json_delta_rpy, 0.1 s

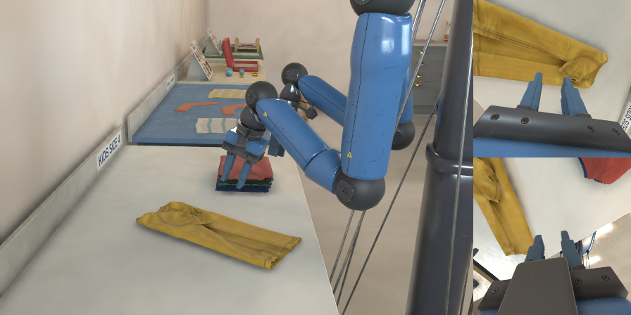R 326 -201 176, 15 22 -96, -31 -92 -26, 31. L 390 36 169, 30 -3 -95, 95 -13 30, 34. Base. Camera 89 1144 605, 24 -92 -31, -97 -26 2

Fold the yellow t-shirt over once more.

{"right": {"position": {"x": -4.3, "y": 9.3, "z": -2.5}, "rotation": {"roll": -0.5, "pitch": 0.0, "yaw": 3.9}, "grip": 0.35}, "left": {"position": {"x": -5.1, "y": 3.8, "z": -1.8}, "rotation": {"roll": 0.1, "pitch": 0.6, "yaw": -0.4}, "grip": 0.37}}
